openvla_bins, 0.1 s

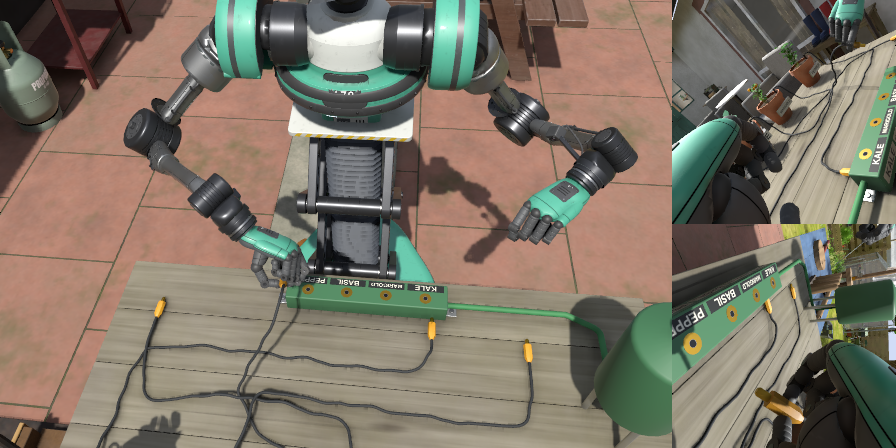R -96 123 1055, 10 96 27, 100 -10 -1, 3, tips 18 34 105, 18 58 107, 6 45 63, -10 43 56, -22 42 51. L 340 29 1041, -30 77 56, 76 -16 63, 18, tips 17 -24 106, 17 -70 108, 6 -43 74, -10 -40 66, -21 -39 60. Base. Camera 1035, -4 -63 -78

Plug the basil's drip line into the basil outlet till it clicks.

144 125 128 114 127 125 0 128 128 128 128 128 128 128 128 128 128 128 128 128 128 128 128 128 128 128 128 128 48 128 128 128 128 128 128 128 128 128 128 128 128 128 128 128 128 128 128
